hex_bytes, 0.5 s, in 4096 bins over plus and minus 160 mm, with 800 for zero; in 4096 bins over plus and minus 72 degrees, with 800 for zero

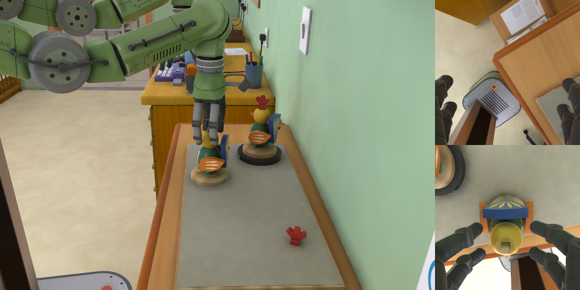R -15 362 823, 0 100 2, -19 1 -98, 56, tips 18 -37 147, 18 35 147, -18 35 147, -18 -37 147. L -100 298 1167, 0 100 0, 85 0 -53, 126, tips 18 74 147, 18 -74 147, -18 -74 147, -18 74 147. Base. Camera 492, 0 43 90, 100 -1 0

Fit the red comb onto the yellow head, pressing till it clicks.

B28AF36B37E585087A6DB8027F07FF800816801800816801800800800800800800800800800000800800800800800800800800800800800800800800800
